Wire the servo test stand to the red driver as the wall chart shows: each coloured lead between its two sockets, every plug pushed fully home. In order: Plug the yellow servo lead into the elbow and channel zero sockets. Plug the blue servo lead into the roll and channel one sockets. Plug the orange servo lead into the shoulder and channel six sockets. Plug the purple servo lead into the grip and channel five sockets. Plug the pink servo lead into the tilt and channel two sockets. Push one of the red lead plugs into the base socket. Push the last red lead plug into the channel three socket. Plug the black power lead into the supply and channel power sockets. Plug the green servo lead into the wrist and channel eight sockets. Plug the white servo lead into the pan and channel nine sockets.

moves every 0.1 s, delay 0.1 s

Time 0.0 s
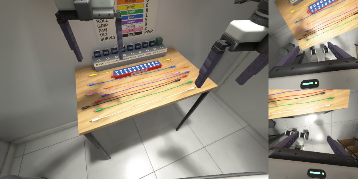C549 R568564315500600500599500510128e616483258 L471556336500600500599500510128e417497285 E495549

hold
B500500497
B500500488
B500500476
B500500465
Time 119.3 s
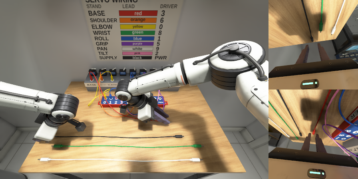C545 R539620319571570497505500600021e554535305 L403615299429571499501500400040e391524284 E500546

R500508501
R500507500
R500505500
R500503501
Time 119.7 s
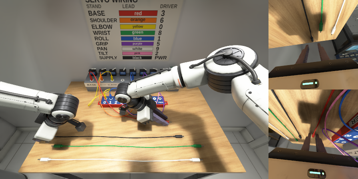C545 R539623319571571497505500600021e554537305 L403615299429571499501500400040e391524284 E500546

hold
hold
R500502500500500500479
hold
hold
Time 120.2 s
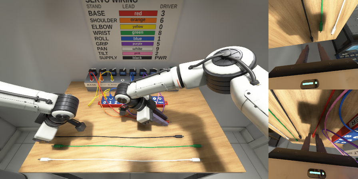C545 R539623319571570497505500600021e553537305 L403615299429571499501500400040e391524284 E500546

R500502501500500501500
R501502501
hold
hold
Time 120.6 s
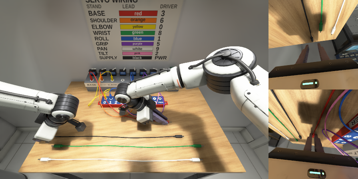C545 R539623319571570496505500600011e554537305 L403615299429571499501500400040e392524284 E500546

hold
R501498501
R501493501
R500484500501501501500
R498476500502502502500e507481500
R498470501504504504500e512473499
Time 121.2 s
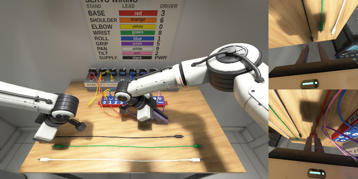C545 R539618319570572497506499600011e556532305 L403615299429571499501500400040e391524284 E500546

R497466502506506507500e517470498
R497465503507508509500e518464495
R496466504509509510500e518464493
R494468505510510511500e522470492
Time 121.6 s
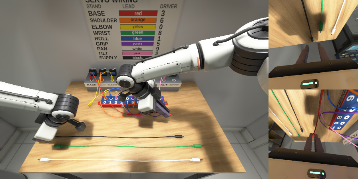C545 R538603321561579498516490598011e564517303 L403615299429571499501500400040e391524284 E500546

R493472505510510512500e523477492
R491477506510510512500e520482492
R489482508510510512500
R487486509510510511500
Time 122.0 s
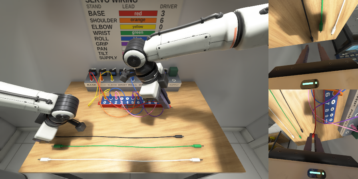C545 R534592323545589504533480592011e573509300 L403615299429571499501500400040e391524284 E500546

R486489509510510511500
R485490509511510512500
R485490509511509512500
R485490509510509512500e514500497
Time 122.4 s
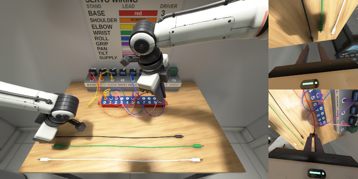C545 R528587327530595512550473582011e578506298 L403615299429571499501500400040e391524284 E500546

R485489509510510512500
R486489510511510512500
R485490510511509512500
R483492510511509512500
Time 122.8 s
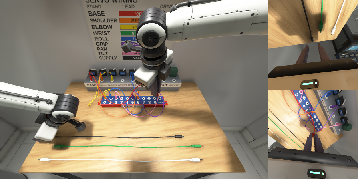C545 R521583331515596524567472569011e583506296 L403615299429571499501500400040e392524284 E500546

R481496510510510512500
R479500511510510512500
R477503512511509512500
R476506513511509512500
